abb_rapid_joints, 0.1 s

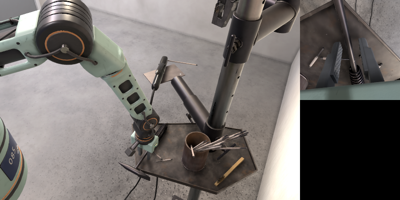R joints 9 68 8 92 -21 21 -31, 588 -27 4, 0 0 -100, -71 70 0, 27. Torso joints 383. Camera 458 -538 818, 20 69 -70, 96 -27 1
MoveAbsJ [8.7,68.4,8.0,91.7,-20.9,21.5,-31.5], vmax, fine, tool0;
g_MoveTo 27.1;
Set_torso [382.8];

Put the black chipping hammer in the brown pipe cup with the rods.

MoveAbsJ [8.5,69.3,7.8,91.1,-20.9,21.0,-31.4], vmax, fine, tool0;
